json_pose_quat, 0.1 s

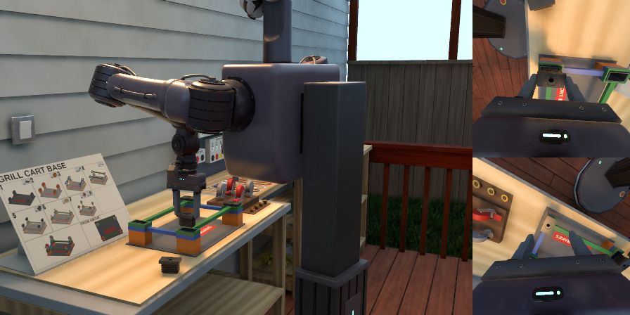R 440 -301 195, 0 0 -100, -71 71 0, 71. L 386 -9 137, 0 1 -100, 97 23 0, 56. Base. Camera -647 1011 564, 63 -76 -18, -77 -63 0
{"right": {"position": [0.440, -0.301, 0.195], "rotation": [0.002, 0.382, -0.924, -0.001], "gripper": 0.071}, "left": {"position": [0.386, -0.009, 0.137], "rotation": [0.002, -0.620, -0.785, -0.002], "gripper": 0.056}, "base": [0.000, 0.000, 0.000]}

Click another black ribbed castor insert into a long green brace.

{"right": {"rotation": [0.002, 0.382, -0.924, 0.000]}, "left": {"position": [0.384, -0.010, 0.135], "rotation": [-0.001, -0.620, -0.785, 0.003], "gripper": 0.048}}
